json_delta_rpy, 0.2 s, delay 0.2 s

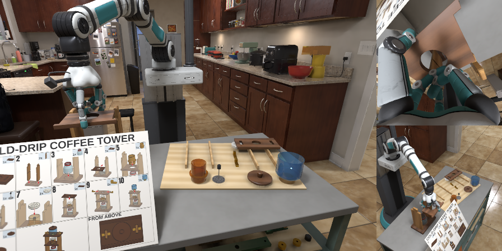R 691 -304 289, 0 1 -100, -100 -1 0, 94, tips 0 -79 147, -19 7 93, 24 34 147, -25 35 147, 10 3 128. Base. Camera 1380 -133 502, -91 19 -37, 21 98 -2

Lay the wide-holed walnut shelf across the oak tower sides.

{"arm": {"position": {"x": 0.2, "y": -1.0, "z": -20.7}, "rotation": {"roll": 0.0, "pitch": 0.0, "yaw": -0.7}, "grip": 0.49}}
